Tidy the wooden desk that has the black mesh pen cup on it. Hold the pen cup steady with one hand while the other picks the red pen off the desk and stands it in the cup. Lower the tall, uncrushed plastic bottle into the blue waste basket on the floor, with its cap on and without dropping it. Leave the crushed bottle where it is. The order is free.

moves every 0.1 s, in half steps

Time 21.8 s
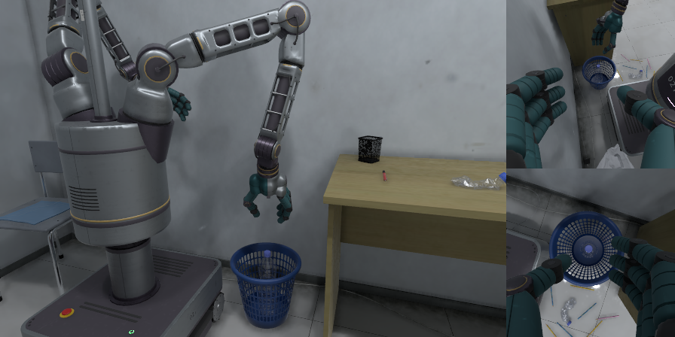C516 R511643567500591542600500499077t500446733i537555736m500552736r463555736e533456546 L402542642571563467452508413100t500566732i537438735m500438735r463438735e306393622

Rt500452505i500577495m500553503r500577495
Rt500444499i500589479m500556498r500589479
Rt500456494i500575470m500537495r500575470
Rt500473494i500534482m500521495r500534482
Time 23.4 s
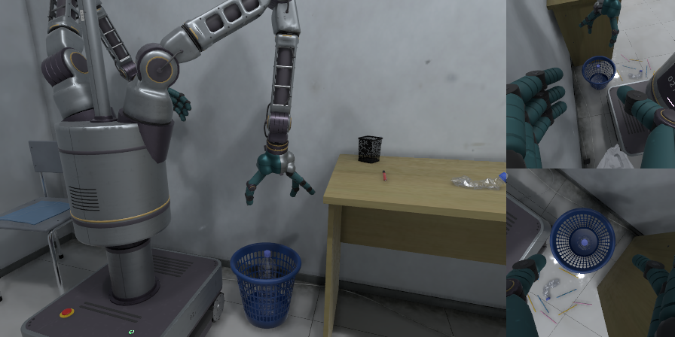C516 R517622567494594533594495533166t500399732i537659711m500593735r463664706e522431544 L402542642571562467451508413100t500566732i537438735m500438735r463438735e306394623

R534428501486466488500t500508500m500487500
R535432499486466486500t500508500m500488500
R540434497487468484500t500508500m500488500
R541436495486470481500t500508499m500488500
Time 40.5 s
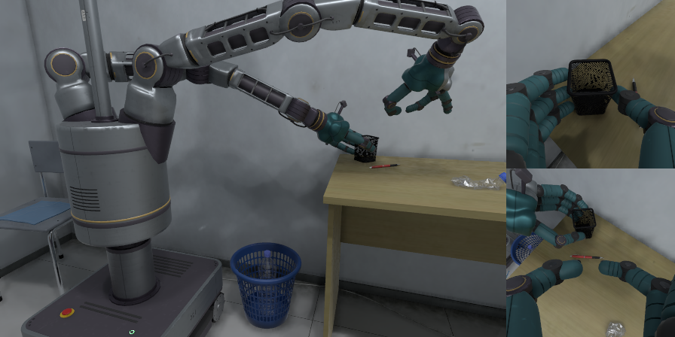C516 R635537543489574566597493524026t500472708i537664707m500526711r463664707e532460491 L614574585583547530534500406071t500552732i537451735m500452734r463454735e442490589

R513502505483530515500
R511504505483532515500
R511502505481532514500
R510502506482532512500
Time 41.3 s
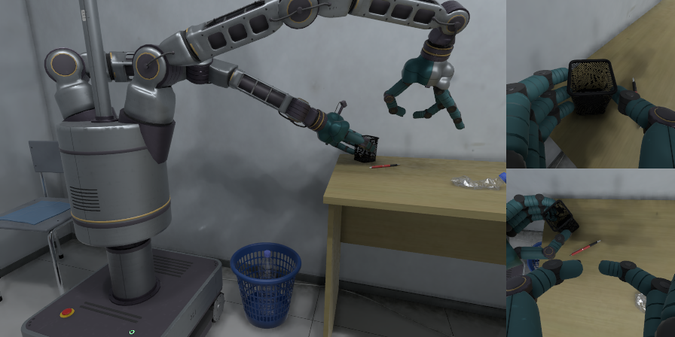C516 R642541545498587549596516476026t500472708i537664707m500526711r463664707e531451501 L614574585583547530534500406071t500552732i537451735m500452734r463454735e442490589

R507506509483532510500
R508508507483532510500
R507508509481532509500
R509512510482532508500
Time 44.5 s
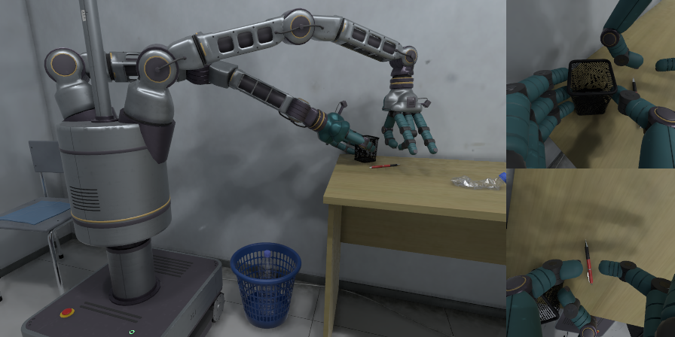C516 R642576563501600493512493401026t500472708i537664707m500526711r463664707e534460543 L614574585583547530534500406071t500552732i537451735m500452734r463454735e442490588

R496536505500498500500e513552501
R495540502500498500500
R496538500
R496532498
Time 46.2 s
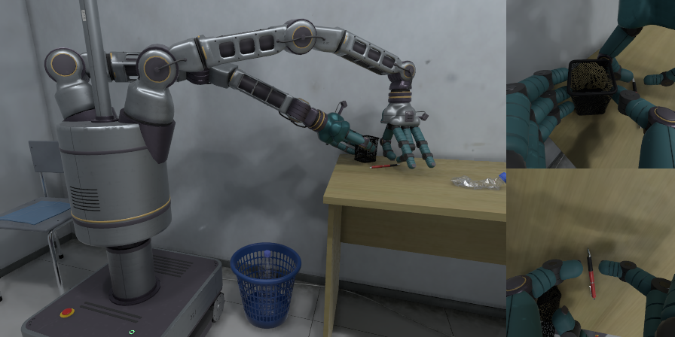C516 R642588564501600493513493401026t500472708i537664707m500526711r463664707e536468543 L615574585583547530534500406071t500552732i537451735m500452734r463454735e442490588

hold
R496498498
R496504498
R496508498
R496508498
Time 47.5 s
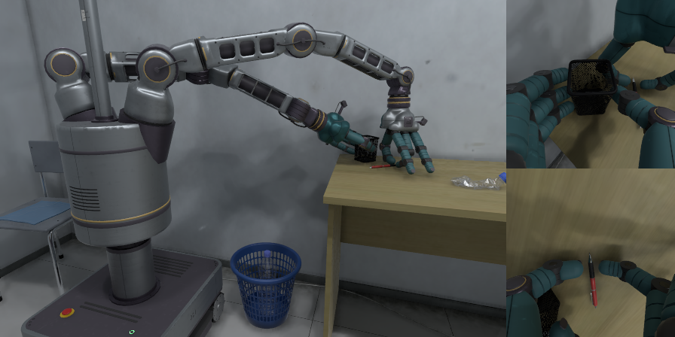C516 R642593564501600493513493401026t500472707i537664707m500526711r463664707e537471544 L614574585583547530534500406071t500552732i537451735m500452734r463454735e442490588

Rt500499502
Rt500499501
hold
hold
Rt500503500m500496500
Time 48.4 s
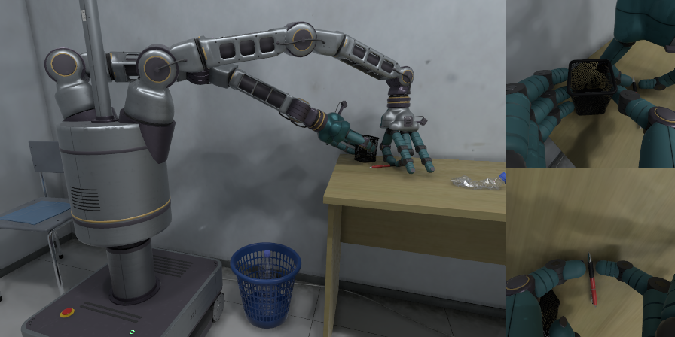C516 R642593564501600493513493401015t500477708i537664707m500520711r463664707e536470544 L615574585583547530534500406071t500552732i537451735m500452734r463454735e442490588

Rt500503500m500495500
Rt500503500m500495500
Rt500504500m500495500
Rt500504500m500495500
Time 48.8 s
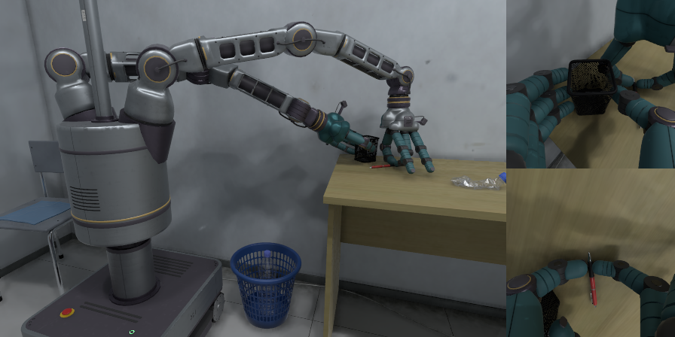C516 R642593564501600493513493401006t500480708i537664707m500514711r463664707e536470544 L615574585583547530534500406071t500552732i537451735m500452734r463454735e442490588

Rt500504500m500495500
Rt500504500m500495500
R496496498t500504500
R496498498t500501499i500499500m500497498r500499501
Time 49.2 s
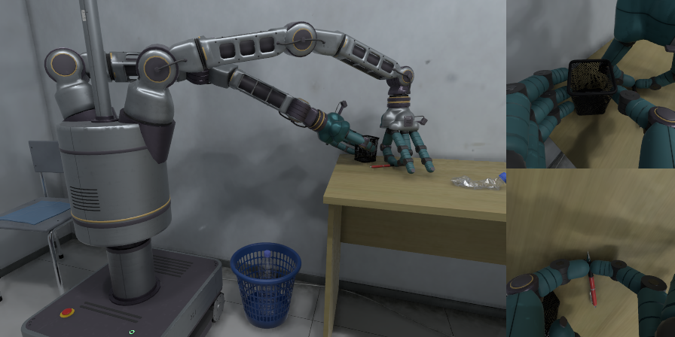C516 R642593564501600493513493401000t500483709i537664707m500511712r463664707e536470544 L614574585583547530534500406071t500552732i537451735m500452734r463454735e442490588

R496500498t500502498i500496504m500494496r500493506
Rt500504496i500490508m500491494r500490508
Ri500489509r500490508
Rt500505497i500489508m500491495r500490508
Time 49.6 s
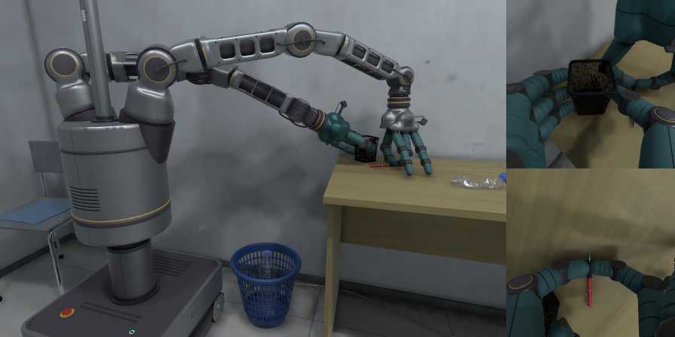C516 R642593564501600493513493401000t500483707i537653716m500511710r463654714e537470544 L615574585583547530534500406071t500552732i537451735m500452734r463454735e442490588

Ri500490507r500490507
Ri500491506r500489507
Ri500489507r500489507
Ri500489507r500489507
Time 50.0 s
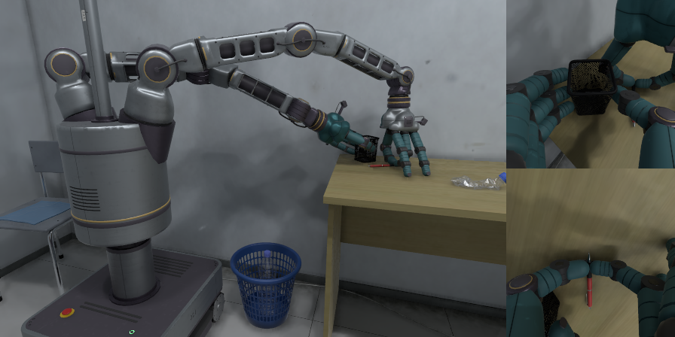C516 R642593564501600493513492401000t500483707i537642724m500511710r463642723e537470544 L614574585583547530534500406071t500552732i537451735m500452734r463454735e442490588

R494496498r500489506
R494486500i500493504r500489506
R494476498r500489506
R497466492i500496502r500490505
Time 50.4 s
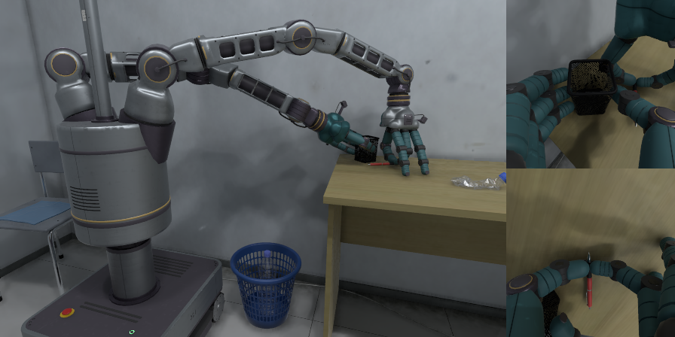C516 R642590563502600492513492401000t500483708i537635728m500511710r463630730e536469544 L615574585583547530534500406071t500552732i537451735m500452734r463454735e442490588

R499460482i500496502r500493503
R499460476
R500462468
R500454459501498498500i500497501
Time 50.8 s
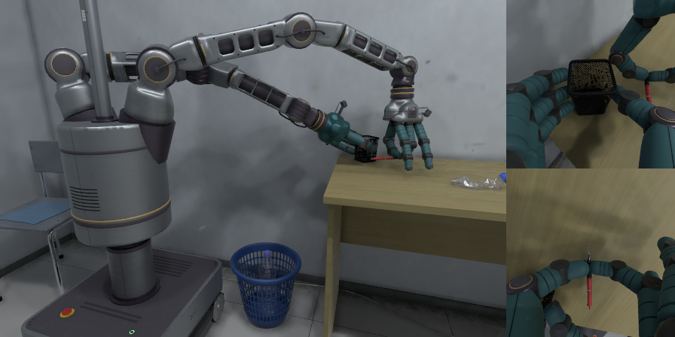C516 R643583558502600492513492401000t500483708i537631730m500511710r463625732e536464541 L615574585583547530534500406071t500552732i537451735m500452734r463454735e442490588

R499442454504496495500
R496422462513492490500
R490414472519488486500i500496501
R487412488522486483500
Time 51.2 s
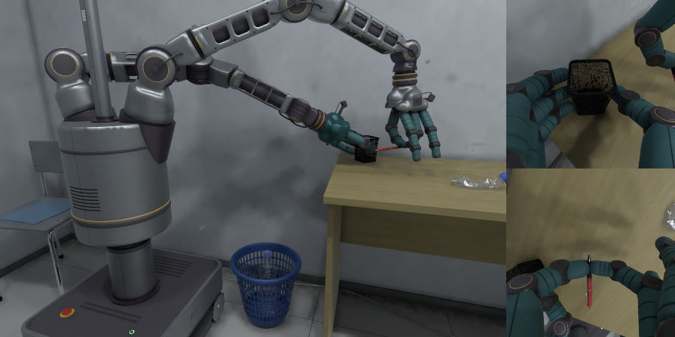C516 R643569551511599502520500402000t500483708i537627731m500511710r463625732e531445531 L615574585583547530534500406071t500552732i537451735m500452734r463454735e442490588

R486414507524484484500i500496501
R485422522526480485500
R484430528528478485500
R483438530529480486500e479472431
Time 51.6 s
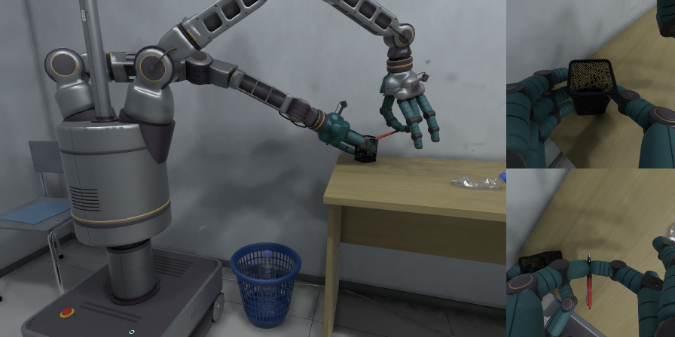C516 R640554557521595522535514407000t500483708i537624732m500511710r463625732e521426518 L615574585583547530534500406071t500552732i537451735m500452734r463454735e442490588

R483442530531480487500
R485450531531480487500
R486454529531478487500
R488458530531478487500
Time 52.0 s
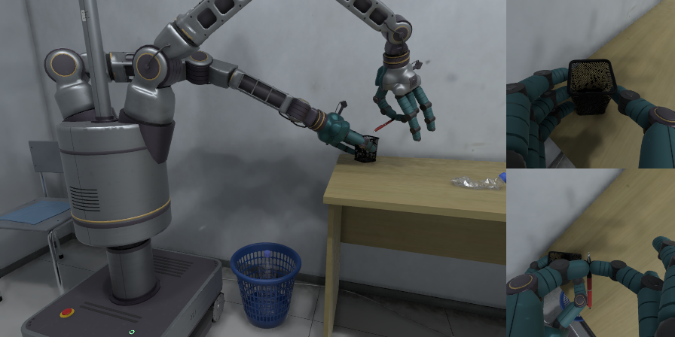C516 R638544564526586544551526418000t500483708i537624732m500511710r463625732e516420505 L614574585583547530534500406071t500552732i537451735m500452734r463454735e442490588

R489462526531478487500
R488468523531478487500
R490472520531478487500
R491474518533478488500
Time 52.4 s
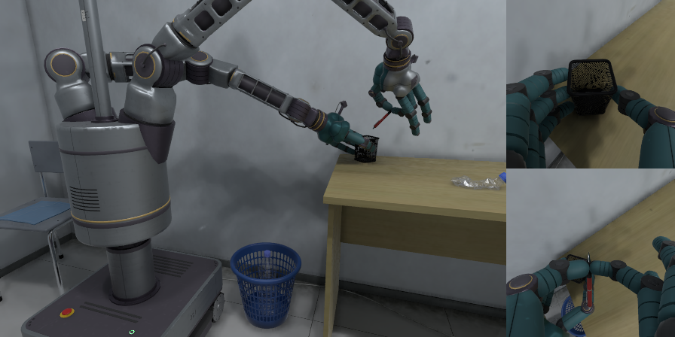C516 R636537570525573563566535433000t500483708i537624732m500511710r463625732e514423492 L614574585583547530534500406071t500552732i537451735m500452734r463454735e442490588

R493476517533478488500
R493480517534478486500
R493482517532480485500
R492484519532480485500e527598440
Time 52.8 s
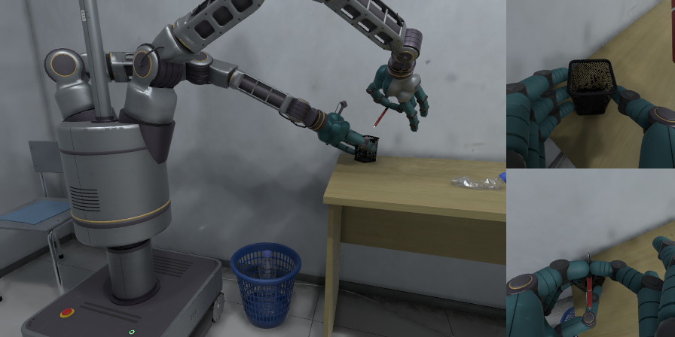C516 R635533575521556580578539452000t500483708i537624732m500511710r463625732e517434480 L615574585583547530534500406071t500552732i537451735m500452734r463454735e442490588

R492486520532478485500
R492490520532478485500
R493492523532478485500
R491494527531478487500
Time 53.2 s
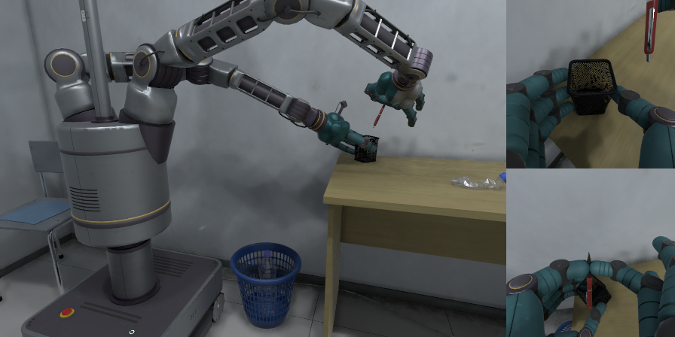C516 R633530580512537592589537473000t500483708i537624732m500511710r463625732e521452472 L614574585583547530534500406071t500552732i537451735m500452734r463454735e442490588

R490496530531478487500
R488498534532478485500
R490502535530478484500
R491502533527480487500
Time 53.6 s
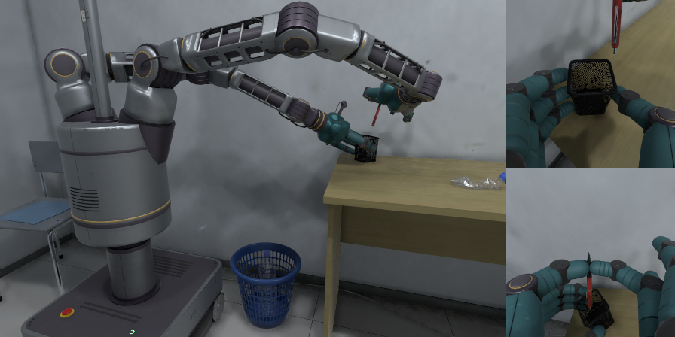C516 R631530587499517599595531495000t500483708i537624732m500511710r463625732e528473474 L614574585583547530534500406071t500552732i537451735m500452734r463454735e442490588

R490502529522484489500
R491500518516490493500
R493498508
hold
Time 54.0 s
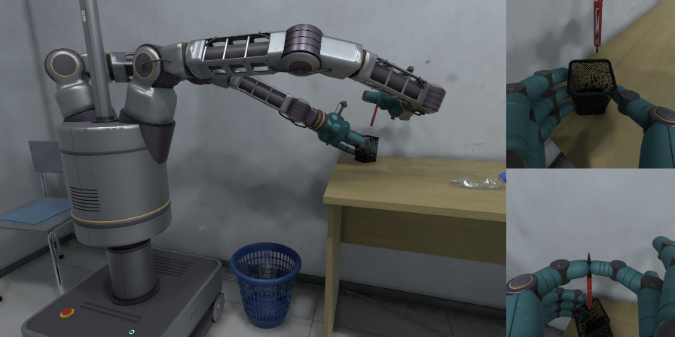C516 R630530591493509599596527504000t500483708i537624732m500511710r463625732e532485480 L615574585583547530534500406071t500552732i537451735m500452734r463454735e442490588

hold
L496496498
hold
hold
R496498498 L496494498
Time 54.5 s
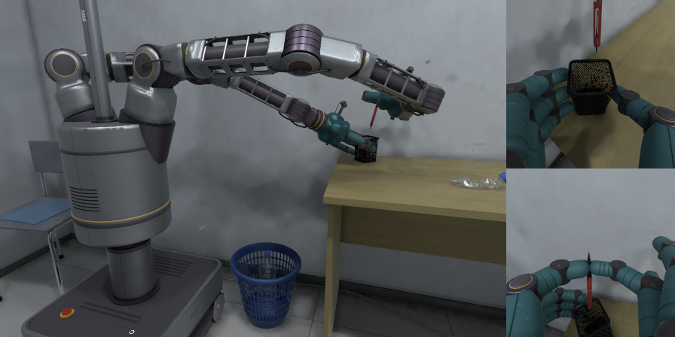C516 R630530591494509599596527504000t500483708i537624732m500511710r463625732e532485480 L614575585583547530534500406071t500552732i537451735m500452734r463454735e442490588

hold
hold
hold
R494508500
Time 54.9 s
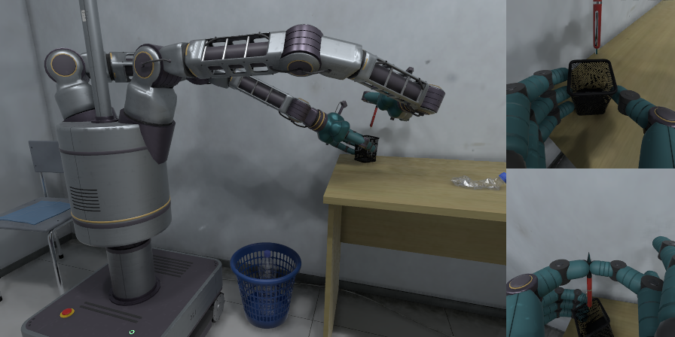C516 R630531591494509599596527504000t500483708i537624732m500511710r463625732e532485480 L615574585583547530534500406071t500552732i537451735m500452734r463454735e442490588

R491524501
R487546499
R487558499502502501500
R488566497
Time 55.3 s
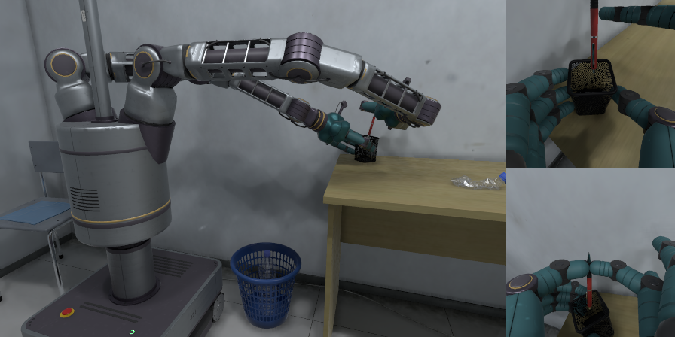C516 R629542591494508599596527503000t500483708i537624732m500511710r463625732e532490479 L614574585583547530534500406071t500552732i537451735m500452734r463454735e442490588

R489566495
R489566495
R489564495
R491552496497500501500
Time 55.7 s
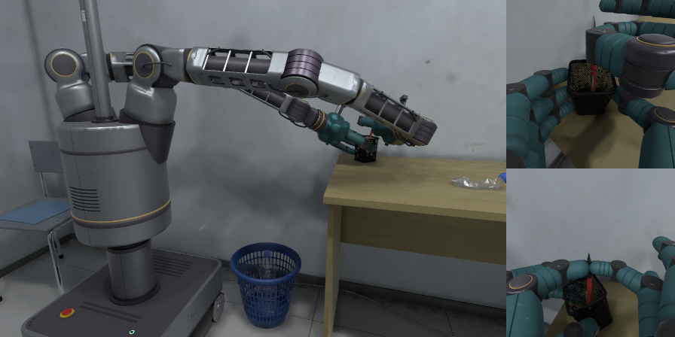C516 R627556590494508600596528503000t500483708i537624732m500511710r463625732e532500481 L614574585583547530534500406071t500552732i537451735m500452734r463454735e442490588

R492536499
R494520500
R494514500t500504498m500493496
Rt500501499m500498499
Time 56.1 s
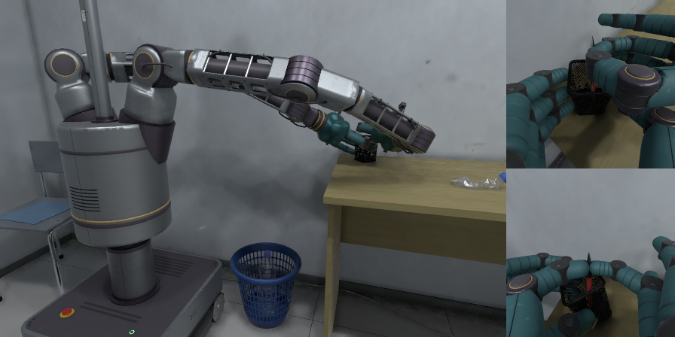C516 R626562590494508599596528503000t500483708i537624732m500511710r463625732e532504482 L614574585583547530534500406071t500552732i537451735m500452734r463454735e442490588

Rt500499500m500501500
R496494498t500498500
Rt500498500m500502500
Rt500497500i500503499m500504500r500503499
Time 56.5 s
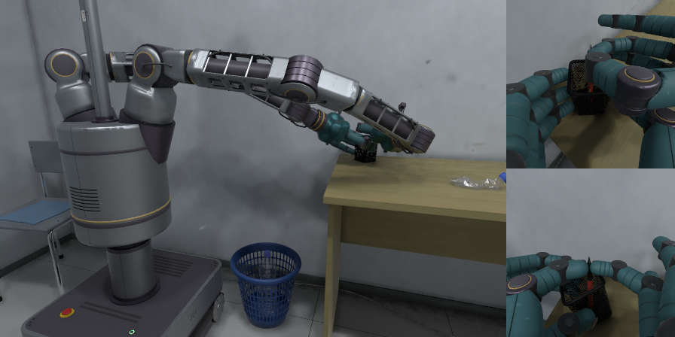C516 R626562590494509599596528503002t500481708i537624732m500512710r463625732e532504482 L614574585583547530534500406071t500552732i537451735m500452734r463454735e442490588

Rt500492500i500518491m500510500r500518490
Rt500491500i500527485m500512500r500522488
Rt500494500i500526484r500522487
Rt500497500i500522484r500518488
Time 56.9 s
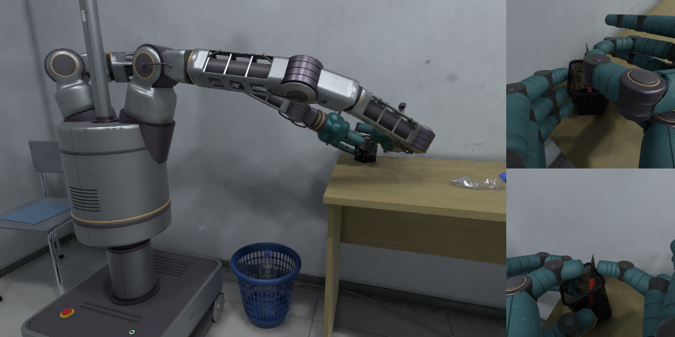C516 R626562590494509599596528503022t500473708i537651717m500523710r463647719e532504482 L614574585583547530534500406071t500552732i537451735m500452734r463454735e442490588

Ri500515489r500516489
Ri500510492r500513490
Ri500505496r500509493
hold
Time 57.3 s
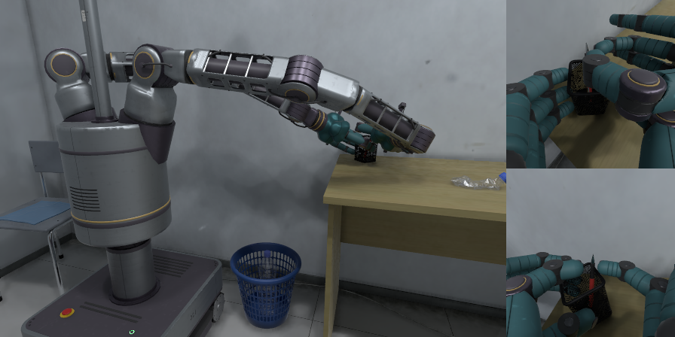C516 R626562590494509599596528503023t500473707i537661710m500524710r463661710e532504482 L614574585583547530534500406071t500552732i537451735m500452734r463454735e442490588

Ri500505495r500505496
Ri500505495r500502498
Rr500501499
hold
Ri500505495r500503497
hold
R496492498
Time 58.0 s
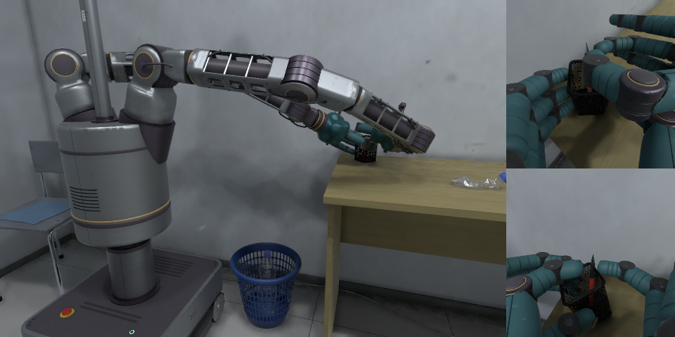C516 R626562590494509599596528503023t500473708i537661710m500524710r463662709e532504482 L614574585583547530534500406071t500552732i537451735m500452734r463454735e442490588

hold
hold
hold
R498480495t500497500m500503500
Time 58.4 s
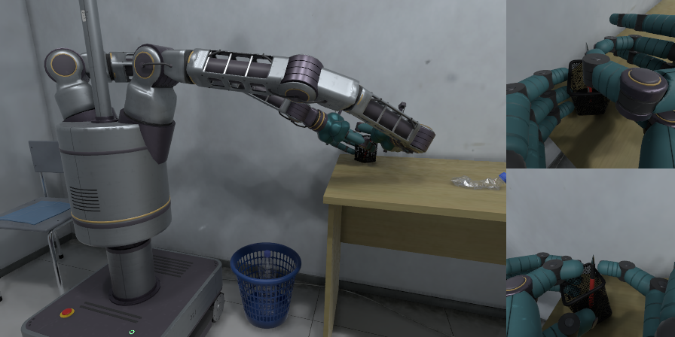C516 R626561590494509599596528503023t500473708i537661710m500524710r463662709e532503482 L615574585583547530534500406071t500552732i537451735m500452734r463454735e442490588

R496464488t500492500m500508500 Lt500497499i500503499m500501500
R498446480m500508500 Lt500499500i500501500
R497436471 Lt500501500i500499500m500499500r500499500
R498432458 Lt500502500i500499500m500498500r500498500
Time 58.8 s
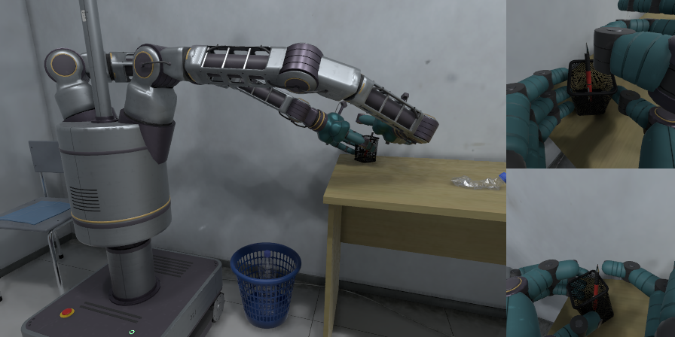C516 R627551585495509599596528503038t500465707i537660710m500532710r463661709e531497478 L615574585583547530534500406073t500553732i537450735m500452735r463453735e442490588

R500436446i500504496e491486481 Lt500502500i500498500m500497500r500497500
R500440437e493492484 Lt500503500i500497500m500497500r500497500
R500444431i500506495 Lt500506500i500494500m500494500r500493500
R499444428 Lt500511500i500489500m500489500r500488500
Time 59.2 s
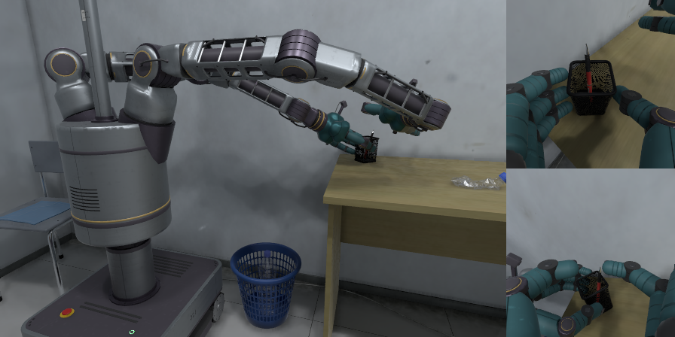C516 R627540572495510599596528502040t500464707i537662709m500533711r463661709e528489471 L614574585583547530534500406081t500556732i537446735m500447735r463448735e442490588

R501446429i500505496 L494494498t500510500i500490500m500489500r500487500
R499452439i500501499 L485490494
R499462454i500499501 L474486489m500496500
R497476475 L463482485500498500500
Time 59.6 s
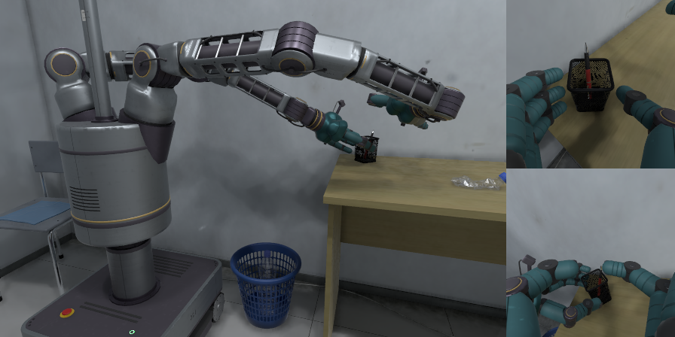C516 R628532561495510599596528503040t500464707i537663708m500533711r463661709e527485468 L611573584583546530534500406098t500565732i537438735m500438735r463438735e442488590

Ri500501499 L455478484
R496496500 L452478480
R497496501503500499500 L452478480499498502500
L452478480499496502500
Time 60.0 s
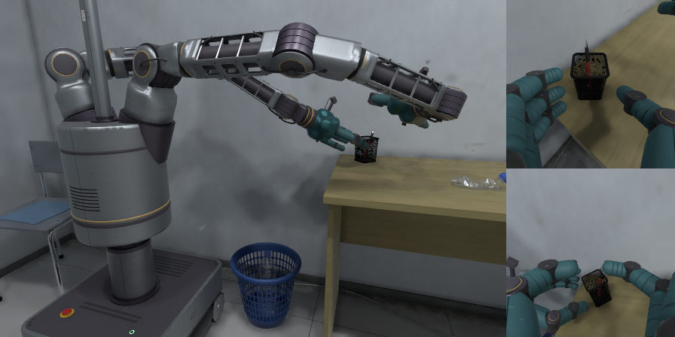C516 R628532560494509599596528503040t500464707i537663708m500533711r463661709e527486468 L602569580583546531535500406099t500565732i537438735m500438735r463437735e439480596

L454478481
R496494500 L454478479
L454478479501498503500
L459480483
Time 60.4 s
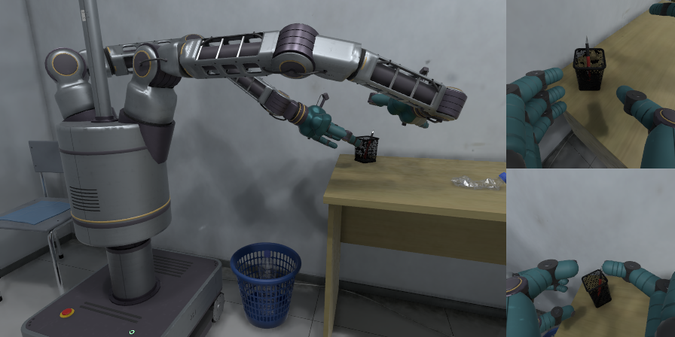C516 R628531561494508599596528504040t500464707i537663708m500533711r463661709e527486468 L593566576583546532536500407099t500565732i537438735m500438735r463437735e437473600

L469484487499496502500
L483490493
hold
L498496499
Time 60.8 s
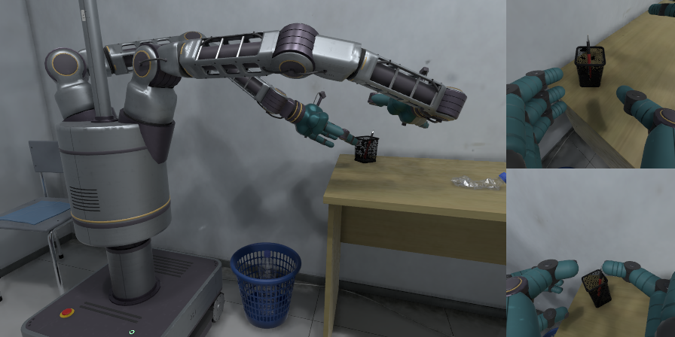C516 R628532561494508599596528503040t500464707i537663708m500533711r463661709e527486468 L590565575582547533538500407099t500565732i537438735m500438735r463437735e436470601

hold
hold
hold
L496496498
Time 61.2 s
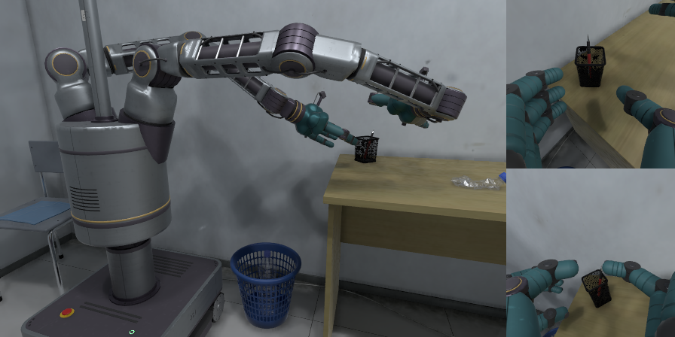C516 R628532561494508599596528503040t500464707i537663708m500533711r463661709e527486468 L590565575582547533538500407099t500565732i537438735m500438735r463437735e436470601

hold
hold
hold
hold
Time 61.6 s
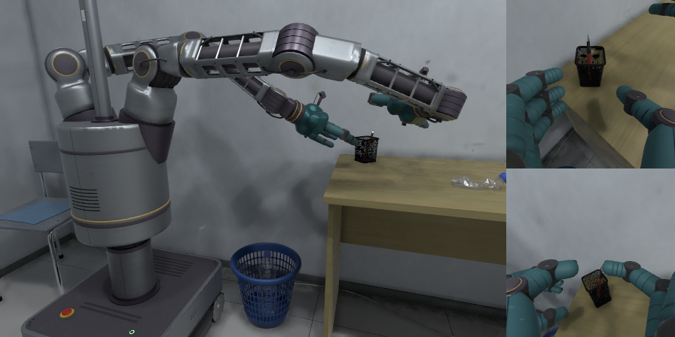C516 R628532561494508599596528503040t500464707i537663708m500533711r463661709e527486468 L590565575582547533538500407099t500565732i537438735m500438735r463437735e436470601

done
